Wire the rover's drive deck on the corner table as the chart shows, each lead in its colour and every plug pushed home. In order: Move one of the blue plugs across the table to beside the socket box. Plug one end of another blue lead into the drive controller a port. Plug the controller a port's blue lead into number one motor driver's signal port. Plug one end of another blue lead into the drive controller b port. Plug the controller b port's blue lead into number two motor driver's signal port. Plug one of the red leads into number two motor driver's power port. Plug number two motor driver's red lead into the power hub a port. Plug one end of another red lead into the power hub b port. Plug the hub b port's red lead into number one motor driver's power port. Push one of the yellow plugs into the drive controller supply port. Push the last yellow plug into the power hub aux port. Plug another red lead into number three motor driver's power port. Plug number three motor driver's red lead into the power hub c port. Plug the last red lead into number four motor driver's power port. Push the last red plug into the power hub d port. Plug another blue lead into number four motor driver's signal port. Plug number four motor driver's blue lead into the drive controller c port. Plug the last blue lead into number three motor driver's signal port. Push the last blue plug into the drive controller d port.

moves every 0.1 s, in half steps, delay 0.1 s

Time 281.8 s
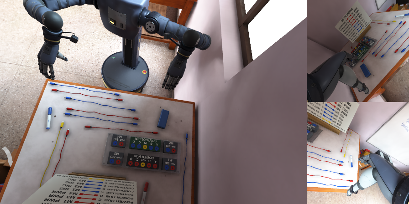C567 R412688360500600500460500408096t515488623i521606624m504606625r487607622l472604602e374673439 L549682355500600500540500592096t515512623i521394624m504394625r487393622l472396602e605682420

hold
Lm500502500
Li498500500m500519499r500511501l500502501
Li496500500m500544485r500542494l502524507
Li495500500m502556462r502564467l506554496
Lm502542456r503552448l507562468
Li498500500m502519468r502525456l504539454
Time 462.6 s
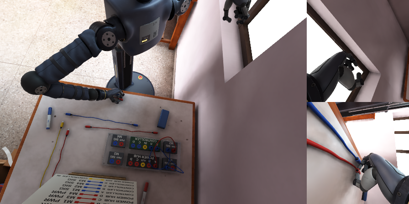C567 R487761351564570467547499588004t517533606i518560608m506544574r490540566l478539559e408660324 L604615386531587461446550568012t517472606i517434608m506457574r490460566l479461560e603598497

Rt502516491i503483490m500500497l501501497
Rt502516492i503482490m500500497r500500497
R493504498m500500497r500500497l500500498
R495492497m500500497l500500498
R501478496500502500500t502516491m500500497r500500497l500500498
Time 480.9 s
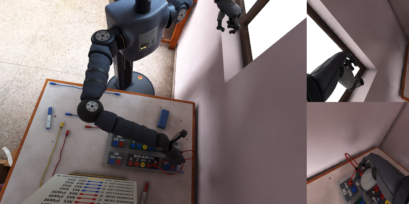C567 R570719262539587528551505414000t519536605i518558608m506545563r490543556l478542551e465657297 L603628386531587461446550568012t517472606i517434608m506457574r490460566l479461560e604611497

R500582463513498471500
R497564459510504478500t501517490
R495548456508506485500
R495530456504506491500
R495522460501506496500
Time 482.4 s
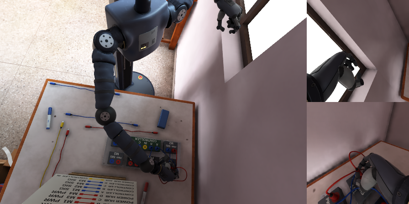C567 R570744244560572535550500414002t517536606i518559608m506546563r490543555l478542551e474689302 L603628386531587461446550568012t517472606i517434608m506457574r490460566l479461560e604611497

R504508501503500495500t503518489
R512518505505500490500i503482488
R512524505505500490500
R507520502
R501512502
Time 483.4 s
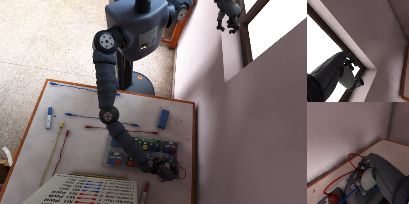C567 R571748244563568537550500414001t518536606i520558608m506546562r490544555l478542551e477693304 L603628386531587461446550568012t517472606i517434608m506457574r490460566l479461560e604611497

R494506500
R493506498
hold
R496506499
hold
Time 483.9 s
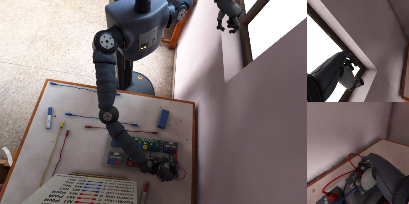C567 R570748244563568537550500414001t518536606i520558608m506546563r490544555l478542551e477694304 L603628386531587461446550568012t517472606i517434608m506457574r490460566l479461560e604611497

hold
R498504499
R498502499
R500500500
R503498503
R506498505e504494499
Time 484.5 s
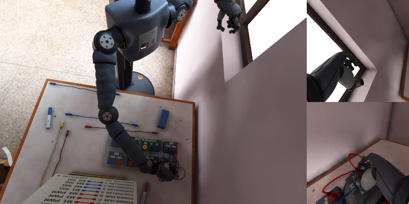C567 R570747244563568537550500414001t518536606i520558608m506546563r490544555l478542551e476693304 L603628386531587461446550568012t517472606i517434608m506457574r490460566l479461560e604611497

R506500505
R506500505t502516491i502484490
Rt501512494i501488493m500500499l501501499
hold
Rt502513493i503486492l501500500
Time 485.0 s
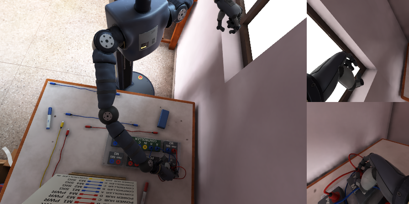C567 R571747245564568537550500414001t518536606i518558608m506546562r490544555l478542550e477692304 L603628386531587461446550568012t517472606i517434608m506457574r490460566l479461560e604611497

Rt502515492i503485491m500499500
Rt502512494i503488493
R502502501t501508496i502491495
R504504501t501509496i500490495
R502506501
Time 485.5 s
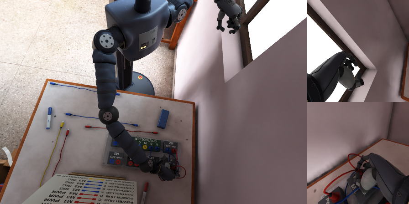C567 R571747245564568537550500414001t517536606i521558608m506545562r490544555l478542551e477692304 L603628386531587461446550568012t517472606i517434608m506457574r490460566l479461560e604611497

R500508500t501511494i501489493
R498510501t502514493i503487492
R496510499t502515492i503485491
R493510498t502517491i503484490
R493510498t502519489i503482488
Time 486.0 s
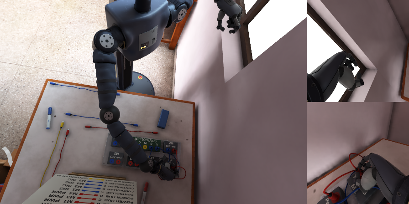C567 R571748245564568537550500414001t518536606i520558608m506545562r490544555l478542551e478693304 L603628386531587461446550568012t517472606i517434608m506457574r490460566l479461560e604611497

R491510496
R490510495t502518489
R490512495
hold
hold
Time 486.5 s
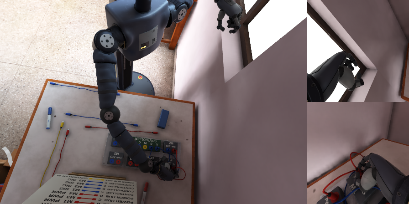C567 R571748245564567537551500414001t518536606i519558608m506545562r490544555l478542551e478693305 L604628386531587461446550567012t517472606i517434608m506457574r490460566l479461560e604611497

hold
R489508497501500502500
R488506495499500504500
R490504493
R490504493497502505500
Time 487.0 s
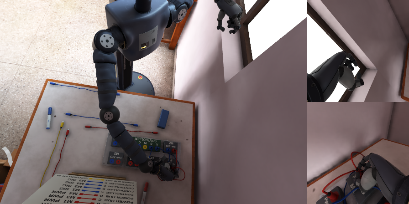C567 R571748244562569537551500414001t518536606i519559608m506545562r490544555l478542551e478693304 L604628386531587461446550568012t517472606i517434608m506457574r490460566l479461560e604611497

R486504496497502505500
R485506498497500505500
R486508496
R488508493
R488510495
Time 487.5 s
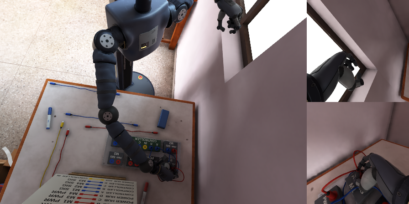C567 R570748244561571536551500414001t518536606i519559609m506545562r490544555l478542551e477692304 L604628386531587461446550568012t517472606i517434608m506457574r490460566l479461560e604611497

hold
R489510497
hold
hold
hold
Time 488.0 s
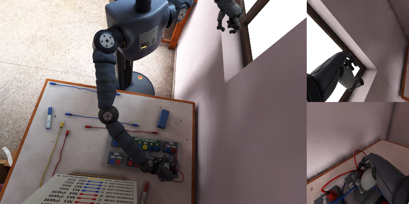C567 R570748244561571536551500414001t518536606i519559609m507545562r490544555l478542551e477692304 L604628386531587461446550568012t517472606i517434608m506457574r490460566l479461560e604611497

R493506498
R498504499
R498506499
R498510499
R497512497
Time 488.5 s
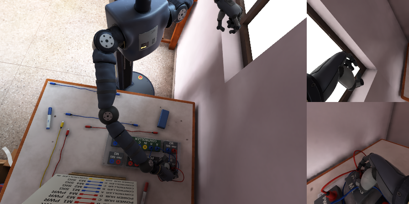C567 R570748244561571536551500414001t519536606i519559609m507545562r490544555l478542551e477692304 L603628386531587461446550568012t517472606i517434608m506457574r490460566l479461560e604611497

R495514497
R493516498
R491516498
R492516500
R492518502
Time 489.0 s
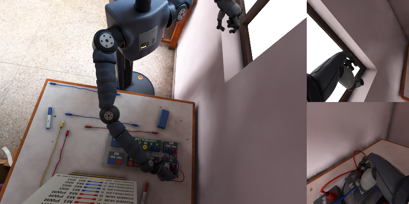C567 R570749244561571535551499414001t519536606i519559609m507545562r490544555l478542551e478692304 L603628386531587461446550567012t517472606i517434608m506457574r490460566l479461560e604611497

R496518501
hold
R496518499
R493518498
hold
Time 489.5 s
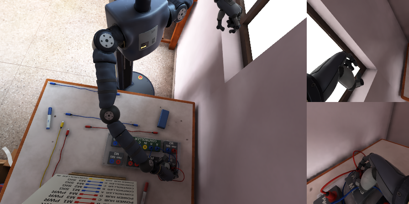C567 R571749244561571535551499414001t519536606i519559608m507545562r490544555l478542551e478692304 L603628386531587461446550567012t517472606i517434608m506457574r490460566l479461560e604611497

hold
R498512499m500500501
R500506500500500500500t500514492i502486491m500500503r500499502l500499501
R500502500t499504498i500496497m500499506r500497506l501499503
Rt498495501i498504499m500497509r500498507l501497506
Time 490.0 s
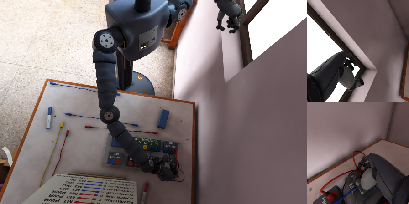C567 R570749244561571535551499414001t519535606i521558608m507545564r490542557l478541552e478692304 L603628386531587461446550568012t517472606i517434608m506457574r490460566l479461560e604611497

R500500500t498494502i497506500m500499509r500498509l500498505
R500500500500500500500t498493502i498506500m499500508r500499507l500499503
R500498500496500507500t499497500i499504500m499501508r500499504l500500502
R500498500492500515500t500499499i500501500m499501507r500500501
R500496500489500520500t501501499l500500502
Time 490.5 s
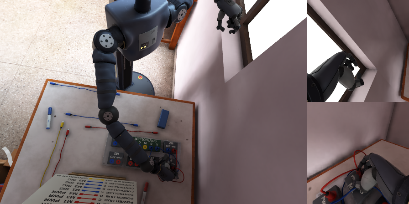C567 R570748244556576533551500414010t517529607i517565608m506543575r490540566l479539558e477690303 L603628386531587461446550568012t517472606i517434608m506457574r490460566l479461560e604611497

R500496500489500520500i500499500m500501504
R501494502489500520500l500500502e502456485
R500496500490502517500m500501502
R500496500495502510500
R500498500m500500499
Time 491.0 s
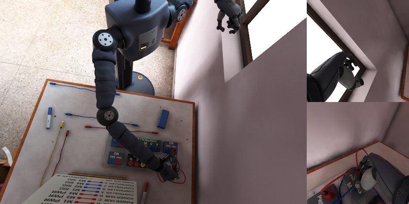C567 R570748244544586526550500414010t518530606i518565608m506544578r490540566l478539560e477680300 L604628386531587461446550568012t517472606i517434608m506457574r490460566l479461560e604611497

Rm500500498
hold
Rt500504500i501496500m500499497
Ri501495500
R500502500t500504500i501495500
Ri500495500
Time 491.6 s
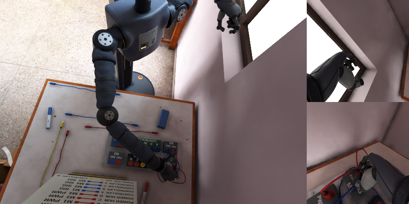C567 R569748244544586526550500414005t518532606i518562608m506543575r490540566l478539560e477680300 L603628386531587461446550568012t517472606i517434608m506457574r490460566l479461560e604611497

Rt500502500i499500500
Rt500501499i500496498l501500499
Rt501509495i502489494m500500497r500500497l501500497
Rt502515491i504483490
R500504500t502517490i504482489m500500497r500500497
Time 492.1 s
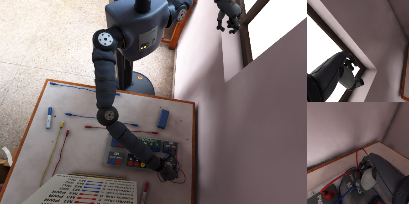C567 R569748244544586526550500414002t518534606i518559608m506543573r490540565l479539558e477681300 L603628386531587461446550568012t517472606i517434608m506457574r490460566l479461560e604611497

R499506502m500500497r500500497l501500497
R499510502m500500497r500500497
R498514501i504482489m500500497r500500497
R500518500m500500497r500500497l500500498
R500520500
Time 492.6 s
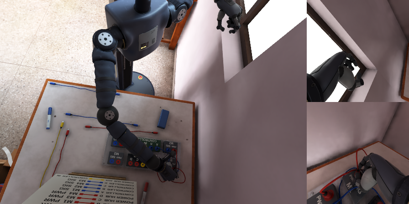C567 R569748243545586525550499413002t518534606i518559608m506543569r490540561l479539555e477681300 L603628386531587461446550568012t517472606i517434608m506457574r490460566l479461560e604611497

R498520501m500500497r500501497l500501498
R497518503
hold
R498516507t501518490m500501498r499501499l500501499
R502516506
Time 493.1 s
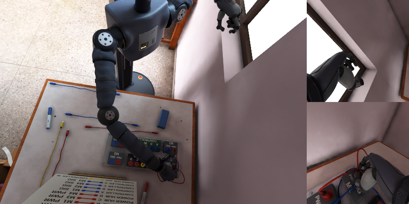C567 R569749243545586525550499413002t519534606i518559608m506543565r491541557l479540552e478682300 L603628386531587461446550568012t517472606i517434608m506457574r490460566l479461560e604611497

R503516503
Rm500501499r500501499l500501499
R501518504
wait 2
R501514502t500516492i503484491m500500501r500501500l500500501
R500510500500500500500t499507497i501494496m500499505r500499502l501498502
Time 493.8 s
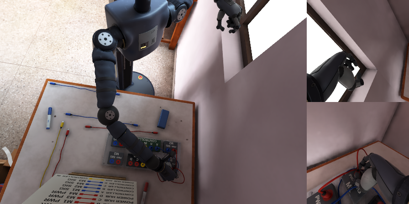C567 R569749243545586525550499413003t519534606i518559608m506545563r490542556l478542551e478682300 L603628386531587461446550568012t517472606i517434608m506457574r490460566l479461560e604611497

R502506499t498497500i499505499m500499508r500498507l500499504
R502502499t497493501i498509500m500500507r500498508l500498505
R499492498t498492502i499511501r500499507l500499504
R495474497t499492501i499507501m500500503r500500505l500500502
R483456490t500497500i500502501m500499505l501500502
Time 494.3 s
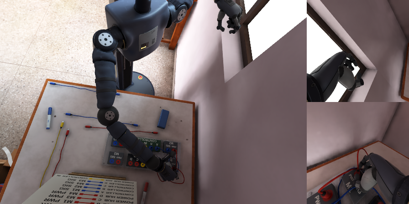C567 R569748243545586525550499413014t517527607i517568608m506545571r490540565l478539557e476681300 L604628386531587461446550568012t517472606i517434608m506457574r490460566l479461560e604611497

R468438482i500499500r500500502
R457418475t500501499m500500502r499500500l500500502e454452491
R453400474m500500499r500500499e453440489
R459396489498508507500l500500501
R466400506494520514500
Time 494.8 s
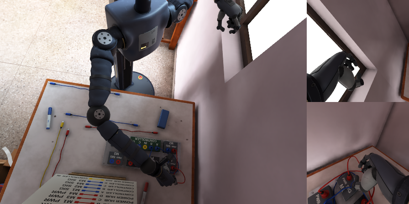C567 R560728238545586524549499413015t517526606i517568608m506544575r490540566l478540559e465666297 L603628386531587461446550568012t517472606i517434608m506457574r490460566l479461560e604611497

R456402521491528519500
R439406528492532523500
R415428537493534525500
R398454542493534527500
R389478547497534526500
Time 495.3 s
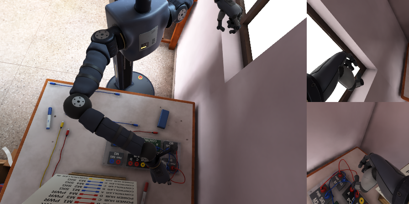C567 R543706244532595507524499403015t517526606i517568608m506543574r490540566l479540559e447646301 L604628386531587461446550568012t517472606i517434608m506457574r490460566l479461560e604611497

R387494548499532525500e433484526
R387512549500532527500
R391528548502532529500
R398552544504534528500
R407572539504534528500
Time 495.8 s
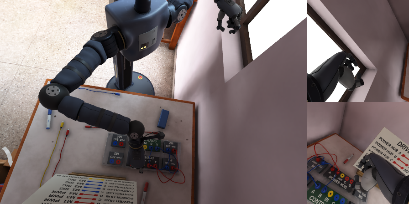C567 R515706255513599499496499400015t517526606i517568608m506543574r490540566l479540559e434646306 L603628386531587461446550568012t517472606i517434608m506457574r490460566l479461560e604611497

R413584538506534529500
R415584537508534529500
R408568541510534526500e485536504
R398548544512534526500e467538514
R389528547513532523500e459526522
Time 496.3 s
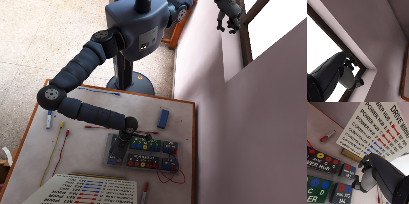C567 R487727267487599505463500407015t517526606i517568608m506543574r490540566l479540559e427655308 L604628386531587461446550568012t517472606i517434608m506457574r490460566l479461560e604612497

R387516548513532523500
R385510548512532521500
R385508550514530521500
R387508548516530520500
R387510548518530520500
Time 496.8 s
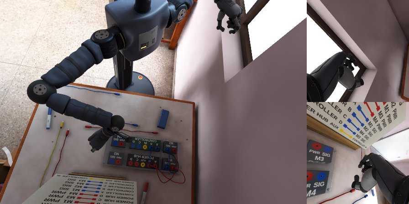C567 R460730279473594520440500420015t517526606i517568608m506543574r490540566l479540559e416658316 L603628386531587461446550568012t517472606i517434608m506457574r490460566l479461560e604611497

R387516548518530518500
R387522548517530516500
R390532544519532515500
R394540543521532515500
R398550542521530515500
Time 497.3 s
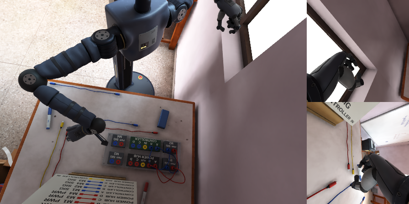C567 R426736294469583546418501443015t517526606i517568608m506543574r490540566l479540559e402663330 L603628386531587461446550568012t517472606i517434608m506457574r490460566l479461560e604611497

R400556542520528513500
R413552536517526510500e498492499
R427544529515522508500e504492493
R448532521512516505500e505498490
R465522514507510504500e502500493
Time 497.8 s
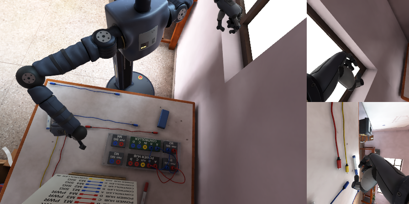C567 R405748303475572564407501463015t517526606i517568608m506543574r490540566l479540559e402662331 L603628386531587461446550568012t517472606i517434608m506457574r490460566l479461560e604611497

R483510507502506501500e500498494
hold
R500500500500500500500
hold
hold
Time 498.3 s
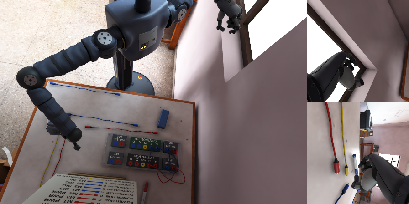C567 R400751305477569568405501468015t517526606i517568608m506543574r490540566l479540559e402662330 L603628386531587461446550568012t517472606i517434608m506457574r490460566l479461560e604611497

hold
hold
Re505492494 Le500500500
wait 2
Re505494494 Le500500500
hold
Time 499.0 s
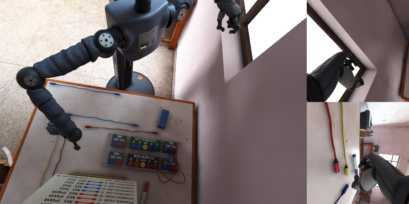C567 R400751305477569568405500468015t517526606i517568608m506543574r490540566l479540559e403660329 L603628386531587461446550568012t517472606i517434608m506457574r490460566l479461560e604611497

hold
Re503494495 Le499500498
hold
hold
Re505492494 Le500500500
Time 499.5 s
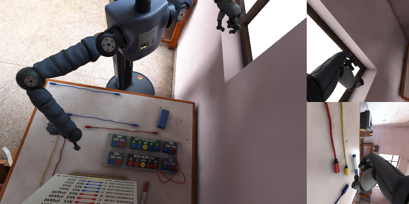C567 R400751306477569568405500468015t517526606i517568608m506543574r490540566l479540559e404659328 L603628386531587461446550568012t517472606i517434608m506457574r490460566l479461560e604611497

hold
hold
Re505492494 Le500500500
hold
hold
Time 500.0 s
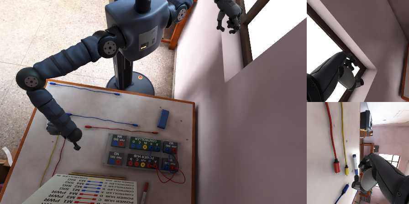C567 R400751305477570568405501468015t517526606i517568608m506543574r490540566l479540559e405658327 L603628386531587461446550568012t517472606i517434608m506457574r490460566l479461560e604611497

Re507492494 Le500500500
hold
Re508490491 Le500500500
hold
Re508490491
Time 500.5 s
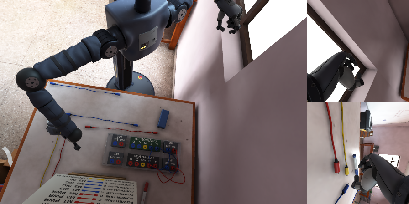C567 R400751305477569568405500468015t517526606i517568608m506543574r490540566l479540559e406655325 L603628386531587461446550568012t517472606i517434608m506457574r490460566l479461560e604611497

Re511488488
Re514486485
Re513484488
Re516484485
Re522478481
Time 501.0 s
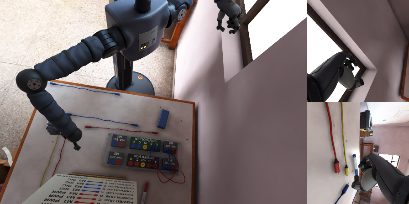C567 R400751306477569568405500468015t517526606i517568608m506543574r490540566l479540559e409653323 L603628386531587461446550568012t517472606i517434608m506457574r490460566l479461560e604611497

Re518484484
hold
hold
R500502500
R502516499500498500500
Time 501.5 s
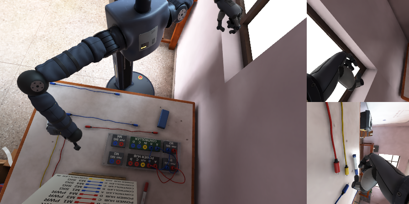C567 R400751306477569568405500468015t517526606i517568608m506543574r490540566l479540559e412650320 L603628386531587461446550568012t517472606i517434608m506457574r490460566l479461560e604611497

R502534501
R501540504
R499536502
R500528500498500501500
R500520500
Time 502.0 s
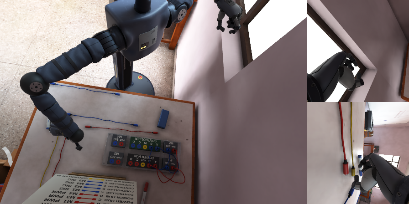C567 R400759306477569568406501467015t517526606i517568608m506543574r490540566l479540559e406665326 L603628386531587461446550568012t517472606i517434608m506457574r490460566l479461560e604611497

R500514500
R502510501
R502506501
hold
hold
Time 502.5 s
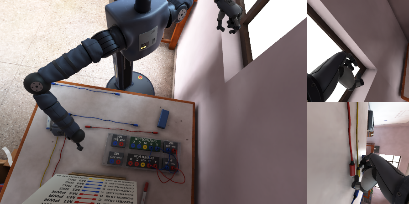C567 R401762306476570568406500467015t517526606i517568608m506543574r490540566l479540559e404670328 L603628386531587461446550568012t517472606i517434608m506457574r490460566l479461560e604611497

hold
R498502501t500504500i500496500
Ri500495500
Rt501504500
Rt501503500i501495500
Ri501495500
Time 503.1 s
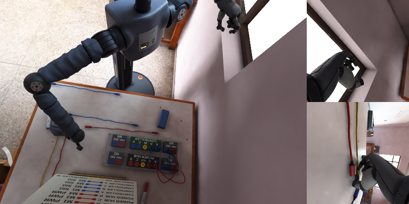C567 R400762306476570568406500467009t517530606i518564608m506543574r490540566l479540559e404670328 L603628386531587461446550568012t517472606i517434608m506457574r490460566l479461560e604611497

hold
Rt500502500i500495500
Rt500503500i500495500
Rt500502500i500497500
Rt501505498i501494497m500500499r500500499l500500499
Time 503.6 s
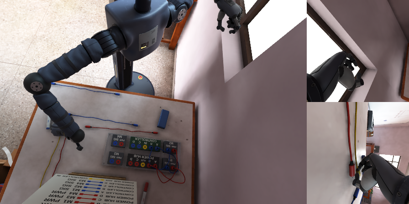C567 R400761306476570568406500467004t517532606i518560608m506543574r490540566l479540559e404670328 L603628386531587461446550568012t517472606i517434608m506457574r490460566l479461560e604611497

Rt502511494i503489493m500500497r500500497l500500498
Rt502516490i503484489l501500497
Ri502485491m500500497r500500497
Rt502517491i502484491m500500497r500500497l501501498
Rm500500497r500500497l500500498
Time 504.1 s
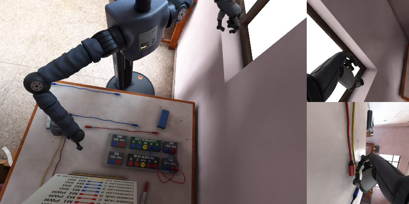C567 R400761306476570567406499467002t517534606i520558607m506543570r490540562l479540556e404670328 L604628386531587461446550568012t517472606i517434608m506457574r490460566l479461560e604611497

R500492500t503517490m500500497r500500497l500500498
R499476498t503516491i503485491m500500497r500500497l500500498
R500458492498494499500m500500497l500501498e543402448
R501444483495486497500t502514492i503487493m500500497r500501497l500501498e564374440
R501418466491474496500m500500497l500501498
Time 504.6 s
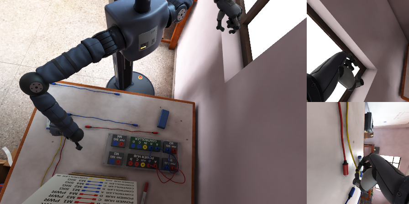C567 R400754304474571565407500462002t518534607i519558608m506544565r490540558l479541553e412652319 L603628386531587461446550568012t517472606i517434608m506457574r490460566l479461560e604611497

R496398451488462493500t502516490i503485491m500501498
R490386445485456492500t502518489i504484490r499501499l500501499
R488386445486456489500m500501499
R490388443486454487500r499502499e534382553
R491390440488454487500e527396563
